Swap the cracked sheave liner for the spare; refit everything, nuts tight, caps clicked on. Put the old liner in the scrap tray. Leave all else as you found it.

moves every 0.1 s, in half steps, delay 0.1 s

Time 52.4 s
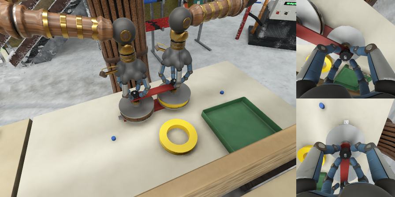C547 R476619373500600500546500589048t500466679i534500678m500533679r467500678e377520356 L525619392500600500501500600047t500533679i533500679m500467679r467500679e609546453

R499500502500596500500 L499498502502596501500e502464488
R499500502500596500500 L497498501499596502500
R499498502500596500500e499522502 L499498502500598500500e502466490
R499498502500596500500 L501498503500598500500
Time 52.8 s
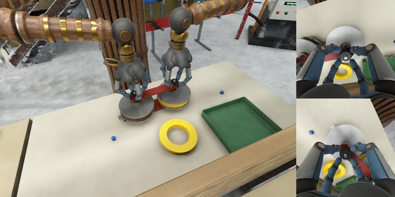C547 R476619373500600500594500535048t500466679i534500678m500533679r467500678e376526357 L525619392500600500568500573047t500533679i533500679m500467679r467500679e610538452

R499498502499598502500 L499498502500596500500e501470492
R499500502500598500500 L499498502500596500500
R499498502500596500500e496528505 L499498502500596500500e496470488
R499498504500596500500 L499498502500596500500
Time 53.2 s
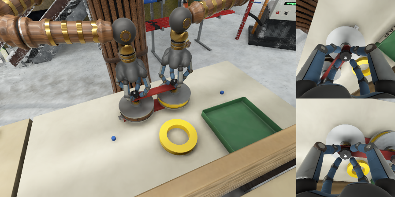C547 R476619373500600500593500462048t500466679i534500678m500533679r467500678e375531358 L525619392500600500600500508047t500533679i533500679m500467679r467500679e610531450

R499498502500596500500e498530506 L497498501500598500500
R499500502500596500500 L499498502500598500500
R499500502500598500500e500532506 L499498502500596500500e497474492
R499500504500598500500 L501500503500596500500
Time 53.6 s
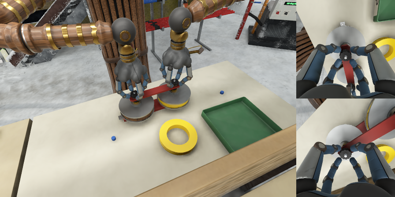C547 R476619373500600500543500410048t500466679i534500678m500533679r467500678e373538359 L525619392500600500579500438047t500533679i533500679m500467679r467500679e609525448

R499498502498596499500t500504500i496500500m500495500r504500500 L499498502500596500500t500495500i495500500m500505500r504500500
R499498502498596499500e501536509 L499498502500596500500e494478493
R499498502500592500500t500504500m500495500 L499498502500594500500t500495500i495500500m500505500r504500500
R499500502500582500500t500504500i496500500m500496500r504500500e503528508 L499498502500582500500t500496500i496500500m500504500r505500500
